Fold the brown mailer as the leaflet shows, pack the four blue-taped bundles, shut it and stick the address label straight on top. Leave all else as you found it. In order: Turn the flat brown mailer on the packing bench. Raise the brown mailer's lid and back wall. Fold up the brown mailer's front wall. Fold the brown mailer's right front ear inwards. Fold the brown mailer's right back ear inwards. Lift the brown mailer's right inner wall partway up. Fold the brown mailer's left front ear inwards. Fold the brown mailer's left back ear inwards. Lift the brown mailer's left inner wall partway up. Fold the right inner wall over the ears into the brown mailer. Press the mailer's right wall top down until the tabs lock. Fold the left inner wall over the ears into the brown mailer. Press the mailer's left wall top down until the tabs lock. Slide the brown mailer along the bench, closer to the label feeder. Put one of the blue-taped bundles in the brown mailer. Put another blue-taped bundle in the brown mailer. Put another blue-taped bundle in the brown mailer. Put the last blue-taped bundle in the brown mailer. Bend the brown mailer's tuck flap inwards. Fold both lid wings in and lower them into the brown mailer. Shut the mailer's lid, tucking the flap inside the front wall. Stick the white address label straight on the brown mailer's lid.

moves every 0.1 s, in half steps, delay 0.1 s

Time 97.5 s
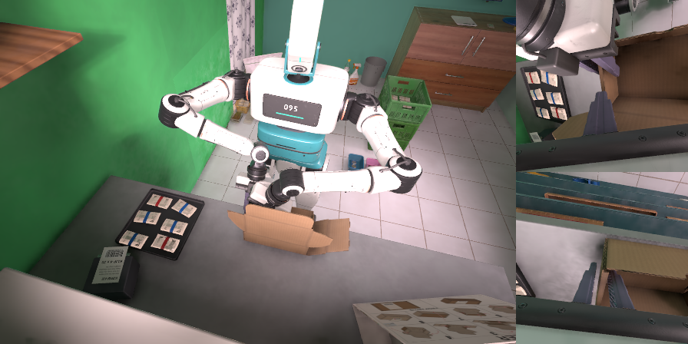C549 R495713376488589456597500475022e436622419 L494696367456589511586545478000e599632366

hold
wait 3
R502500504 L499502502
hold
hold
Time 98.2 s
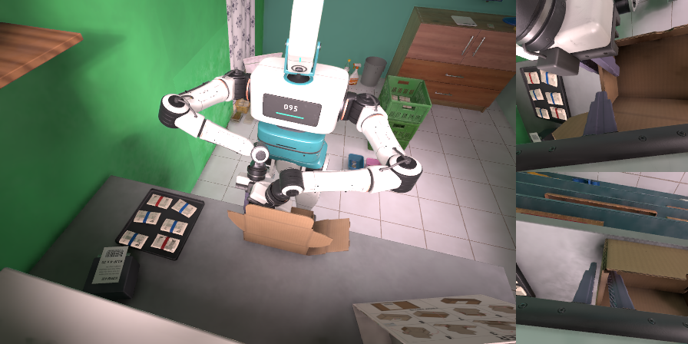C549 R496713377488589456597500475022e436622419 L494696368456589511586545478000e599632366

L506500499
L539494493496498502500
R502502501500500500486 L577488487495496503500
L604482488492496504500
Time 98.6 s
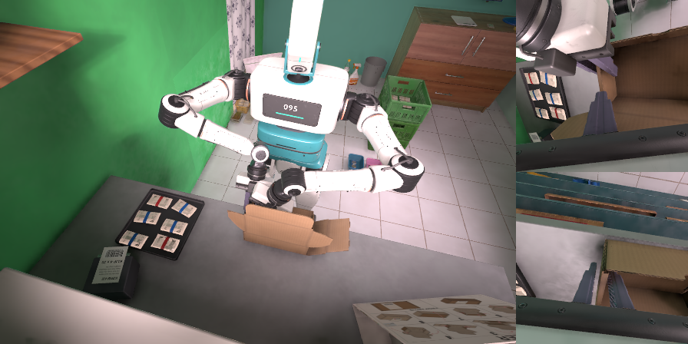C549 R496713377488589456597500475022e436622419 L500695367455589509586546478000e608632367

L616482489491498505500
L618482489493500505500
L619484485496500505500e617502559
L619484482495498506500e614504572
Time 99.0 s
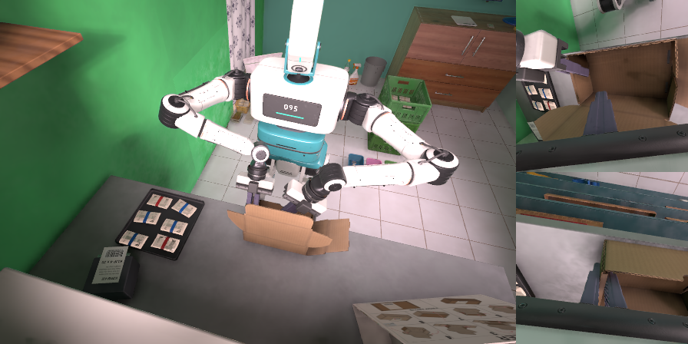C549 R496713377489589456597500475009e436622419 L525690364451587503584548476000e636632378

R500500500500500500497 L619484482495500506500e602506581
L619484479496500505500e593506586
L617484478498500506500
L616486479497500508500
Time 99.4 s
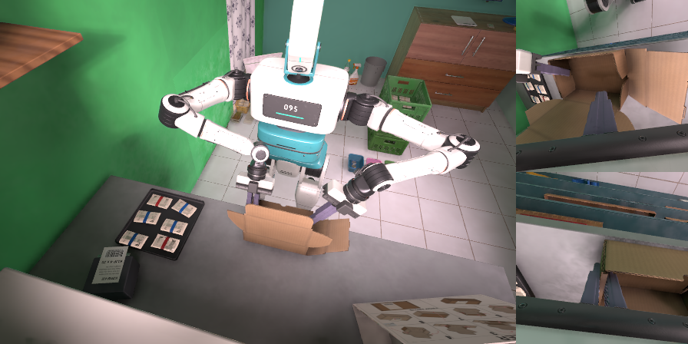C549 R496713377489589456597500475009e436622419 L551686359446584499582552475000e657634397

L613496480497498508500
L599510481497498508500
L578530485497500510500
L537552491499500512500
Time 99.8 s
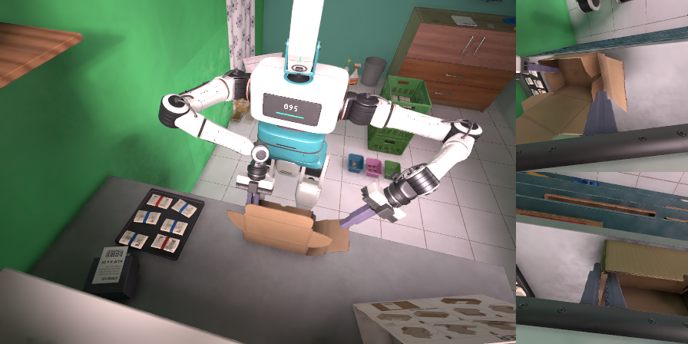C549 R496713377489589456597500475009e436622419 L575687355440580496578557475000e667635415

L497564500501500508521
L478542505501500506500
L473514509502502504540
R503500500 L470504509502502504540
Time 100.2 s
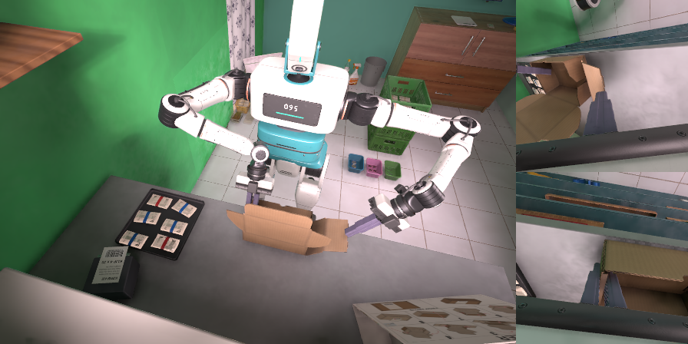C549 R495713377488589456597500475009e436622419 L575697355435576496574562475001e667636415

L470502509502500504540
L470502509501500506530
L467504510501502506500
L457500512502502504500
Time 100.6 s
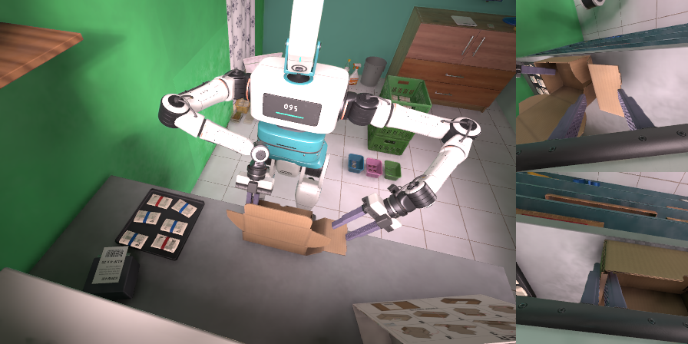C549 R495713377488589456597500475009e436622419 L570697357433574496572564475064e666636413

L445494518502500504500
L441492520
L441494520500502503500
L442498518
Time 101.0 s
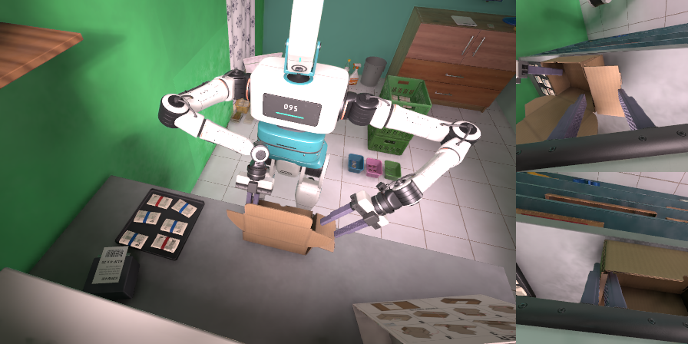C549 R495713377488589456597500475009e436622419 L559696360432573497571565475064e663637407

L445506515499498502500e482498465
L449520513496496499500
L454528512489496494484
L471524510484494485500
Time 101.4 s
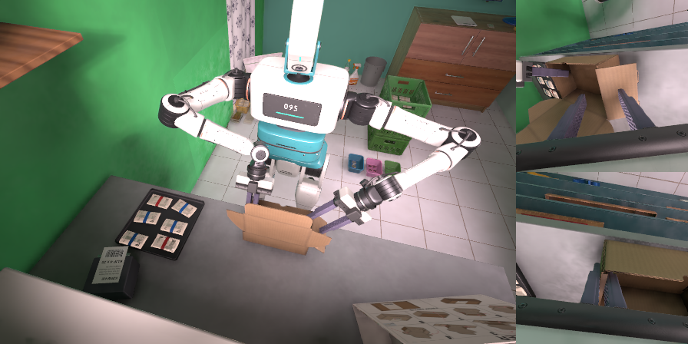C549 R495713377488589456597501475009e436622419 L548699363433574494573564474064e659637400

L489514504479492475500
L500514500475490470500
L501516498475488470500
L500512497475488470500
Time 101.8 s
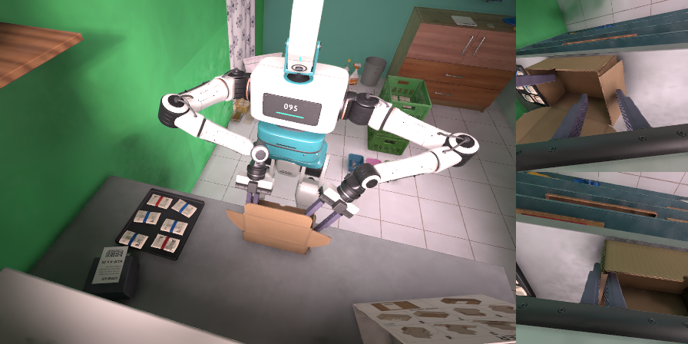C549 R495713377489589456597500476009e436622419 L546703364449583476585543469048e652637392

L502516497476488469500e433494437
L504520495476488469500e421498435
L504524495477490471500
L504528495480492477500
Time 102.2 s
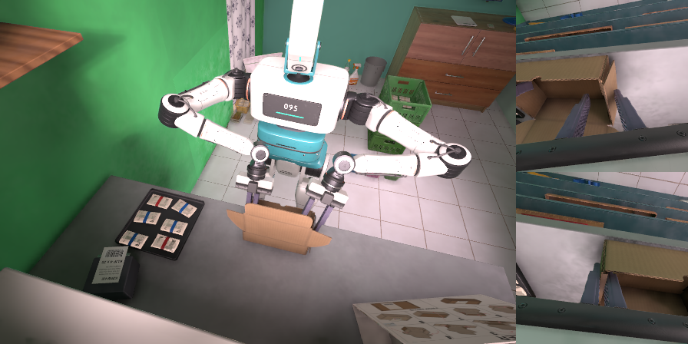C549 R495713377488589456597500475009e436622419 L546706363472586457594516472048e636637378

L504530498484492482500
L501530498487494487500
L501530498491496493460
L507520498495498496460
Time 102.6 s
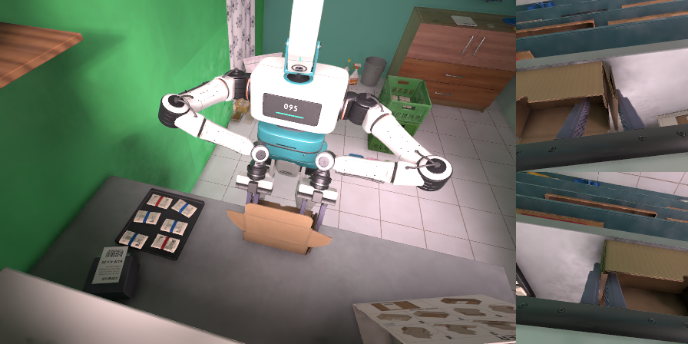C549 R496713377489589456597500475009e436622419 L546712363485582445597502475048e625642373

L507508498498500499460
L508502499
L507502501501500498460
L503502500507500498475
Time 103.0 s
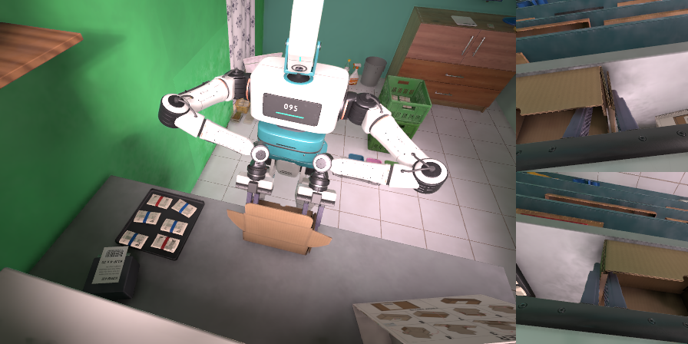C549 R495713377488589456597501475009e436622419 L548713362486582444597500476015e626642373

R507500498500500500513 L497502500511498499500
L499502502514498496500
R506502499 L499502502518498494500
L499504504521496493500
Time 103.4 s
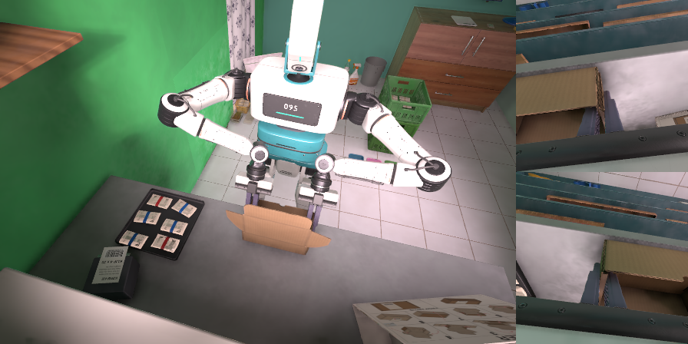C549 R495713377489590458597500475011e436622419 L548713362485583447597500474009e628641374

L500504503521496493500
L503510505514500496500
hold
hold
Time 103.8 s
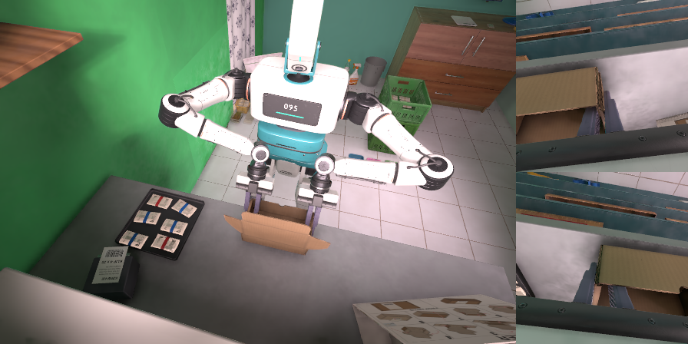C549 R496713377488589456597501475022e436622418 L548712362487587452597501475009e628639374

R500464497505498491500
R499428494511496480500
R498414493513496477500
R505420491515496478478
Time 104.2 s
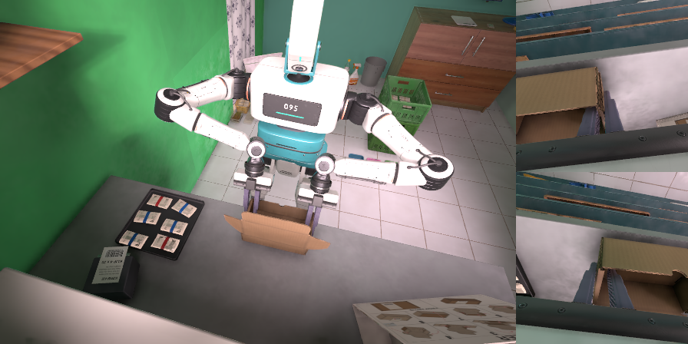C549 R496703377498592461597493477022e428616426 L548712362487587452597501475009e628639374

R535448472515496478500
R570476453513496477500
R585490445513496477500e546514455
R587490444513496477500
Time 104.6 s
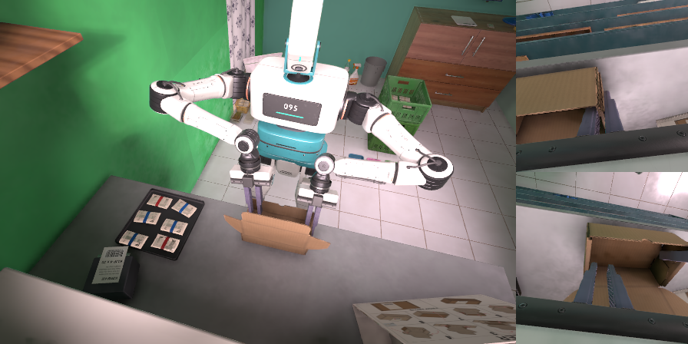C549 R506693370514595471595479478000e432617423 L548712362488587452597501476009e627639374

R587496451512496479500
R590502457510496477500
R593510464509496479500
R593516469509496482500
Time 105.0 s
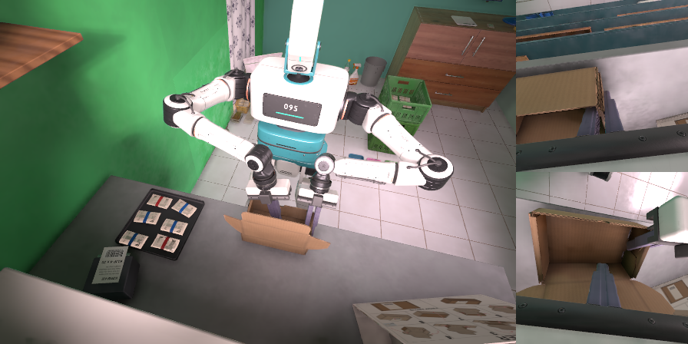C549 R526693359531593481591465479000e445624413 L548712362488587452597501476009e628639374

R596520472509496482500
R590518474509496482500
R554512484
R517504495
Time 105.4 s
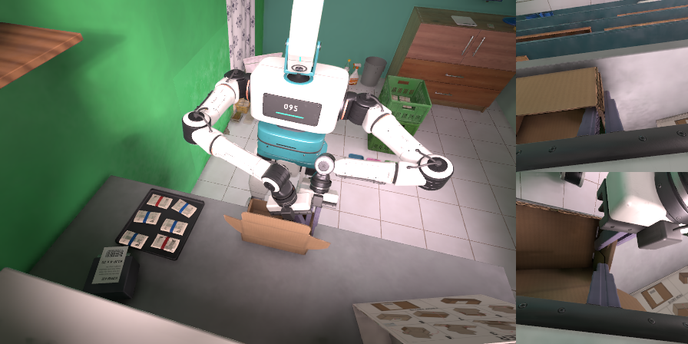C549 R545696354543590490587456479000e458632407 L548712362487587452597501475009e627639374

R500500500498502499500
hold
R498504499
R496512499
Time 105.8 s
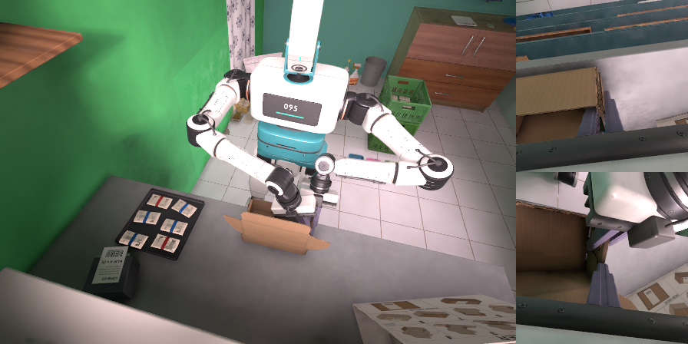C549 R546696354544589489587455478000e457632407 L548712362487587453597501475009e628639374

R493518499
R494520501
R493526499
R493532499 L503512505
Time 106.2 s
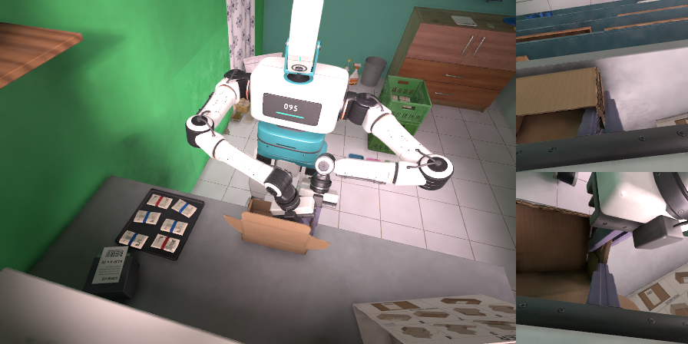C549 R546698354545589488586454478000e456634407 L548712362487587452597501475009e628639374

R493538499 L503512505511500496510
R491544498 L503512505511500496506
R490548500
R491548498
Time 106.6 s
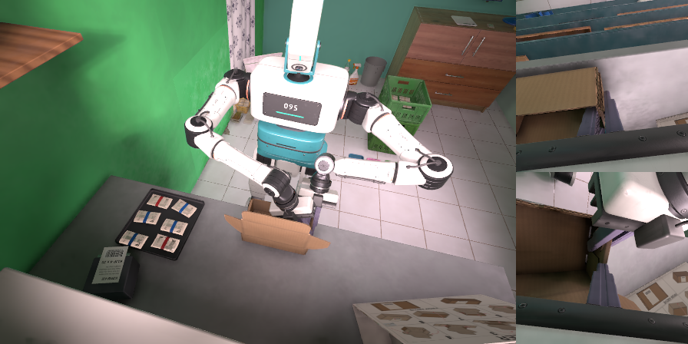C549 R546699354547588488585452479000e455635408 L548713363488587453597500475019e627640374

R489546501
hold
hold
hold
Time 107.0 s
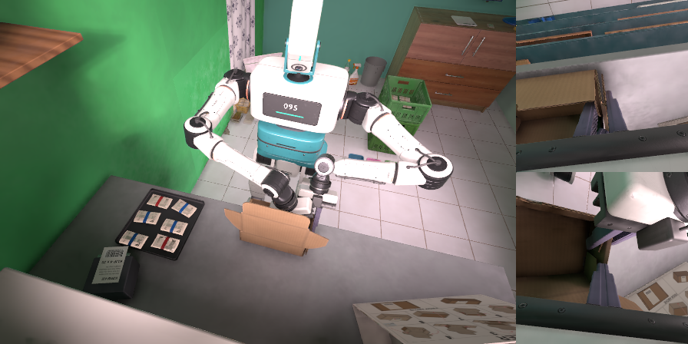C549 R546700354547587487585451479000e455635408 L548713363488588455597501475015e628640374

R486526499505502509500e508496496
R481508495505504509500e507486498
R480490489e502480501
R476474491499506507534
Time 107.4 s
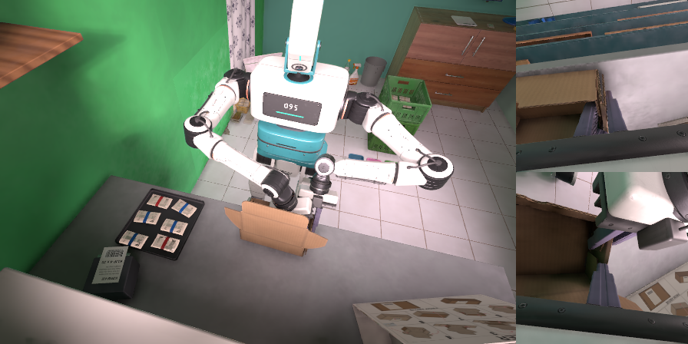C549 R544699353545589488586454477000e455633408 L548713363488589455597500475015e628639374

R457466519494506513500
R430474547489506524500
R416480558488504528500
R414484560486504530500
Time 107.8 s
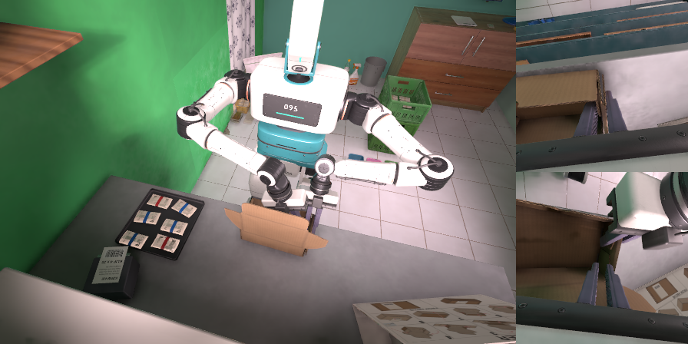C549 R532693359533593481590463476034e445621413 L548713363489589456597500475015e628639374

R414490560486506530500
R430496549490504525500
R464500523494502513500
hold
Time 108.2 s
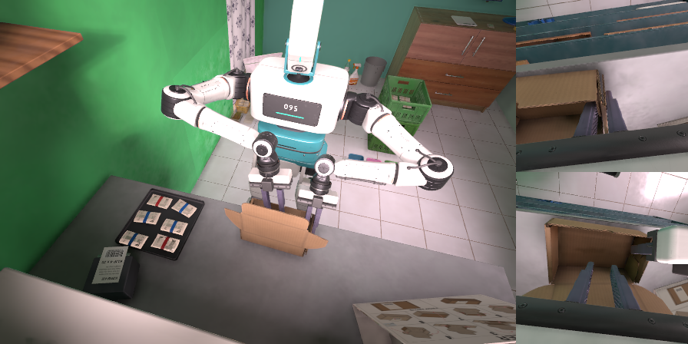C549 R516691370514595471595479476034e439613419 L548713363489589456597500475015e628639374

hold
R475504519495502509500 L500500500
R449506539488504518500
R440506547485506522500
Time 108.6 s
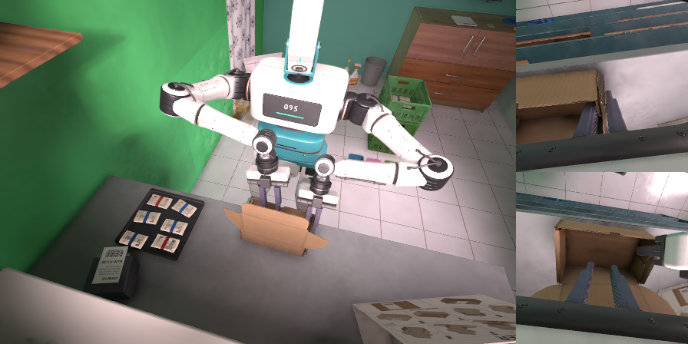C549 R512692373509594468595483475034e437610422 L548713363489589456597500475015e627639374

R441508545487506523500
R440508544489506524500
R443510539490504523500
R465528515494502513500
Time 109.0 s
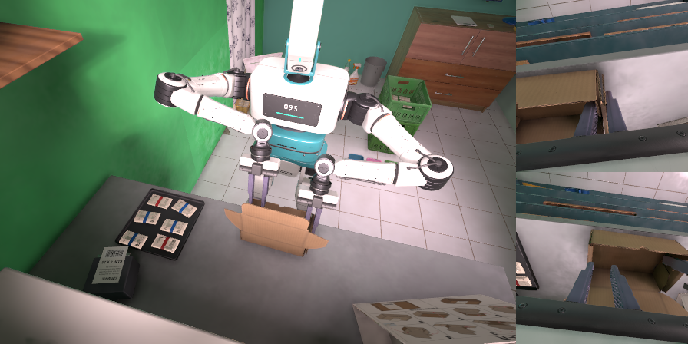C549 R499693383491590458596497472034e435606425 L548713363489589456597500475015e627639374

R483548489e510522485
R493558477e511528480
R494558475500500500500
R493558477
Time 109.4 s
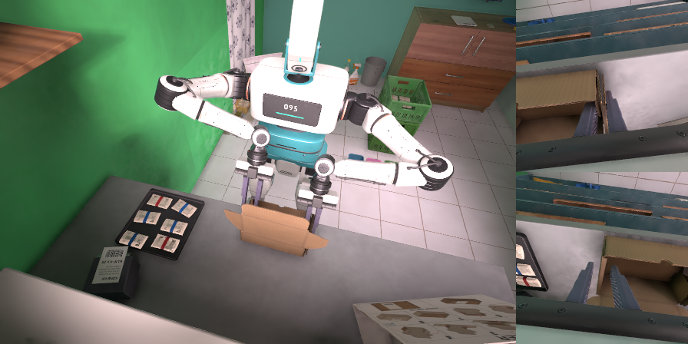C549 R495703381487589457596500472034e437612421 L548713363489589456597500475015e627639374

R492554478
R496532486
hold
hold
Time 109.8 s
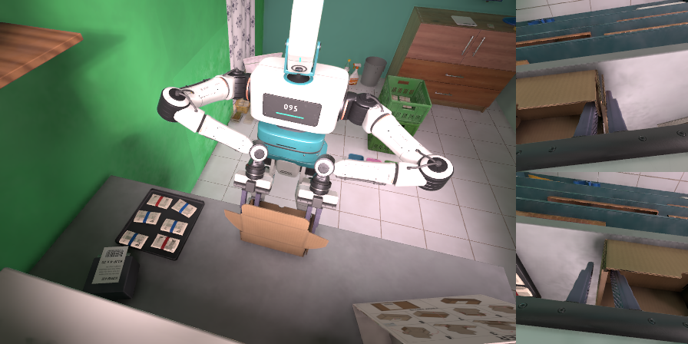C549 R494712377487589457596500472034e437617419 L548713363489589456597500475015e627639374

R502500501500500500474
hold
R500500500
hold
hold
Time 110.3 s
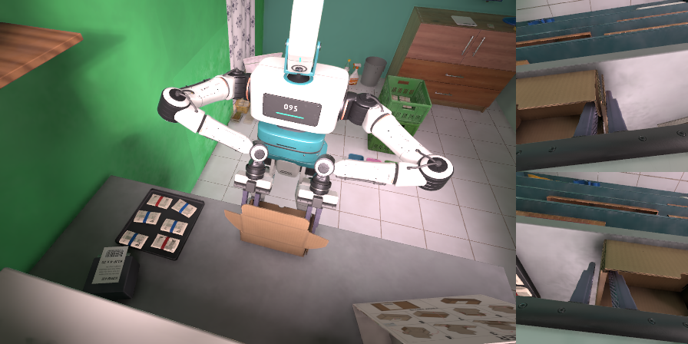C549 R494712377488589457596500472009e437617419 L548713363489589456597500475015e627639374

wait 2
R500500500500502500497
L500500500500500500540
L500500500500500500540
L500500500500500500540
L500500500500500500540
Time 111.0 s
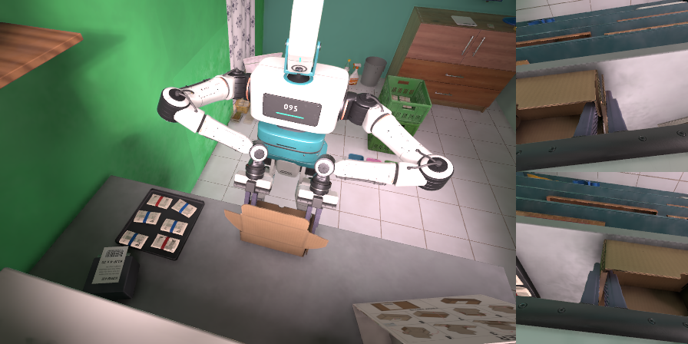C549 R494712377488589457596499472009e437617419 L548713363489589456597500475015e628639374

L500500500500500500540
L500500500500500500540
L500500500500500500540
L499500502500500500540
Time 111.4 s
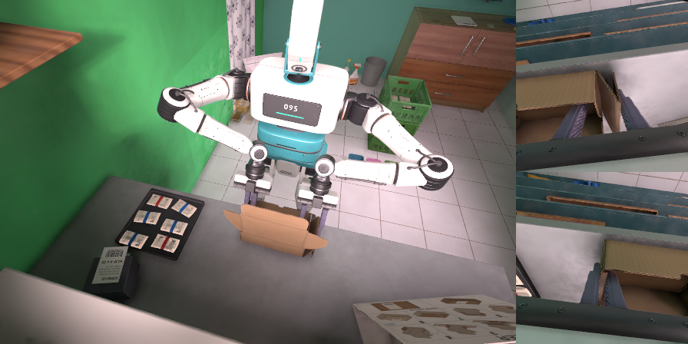C549 R494712377488589457596500472009e437617419 L548713363489589456597500475056e628639374

L499500502500500500534
hold
hold
hold
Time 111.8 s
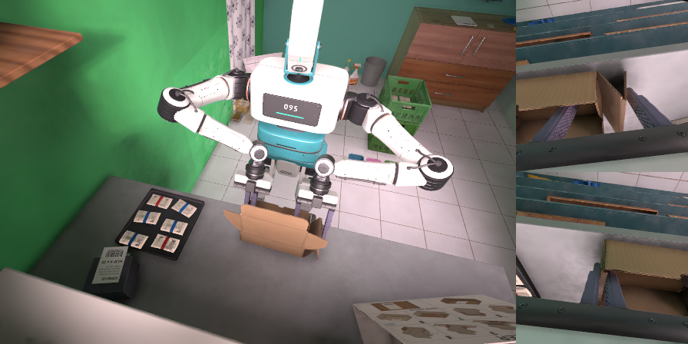C549 R494712377488589457596500472009e437617419 L548713363489589456597500475099e627639374

hold
hold
L502494501
L508470509502502501500
L512442517503504502500
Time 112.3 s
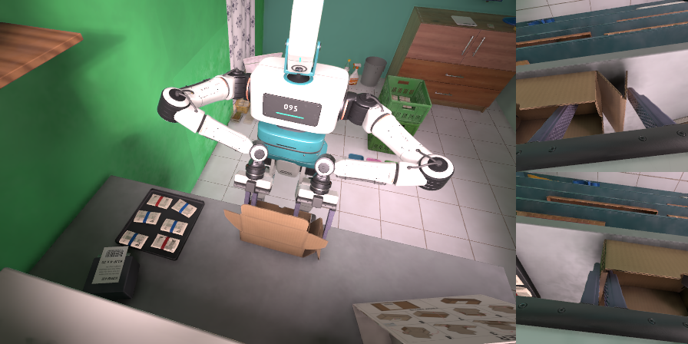C549 R494712377488589457596500472009e437617419 L549711364488589456597500474100e629638374

L515430520506504502500
L518432516506504502500
L525440504509504505500
L535452492515504507500
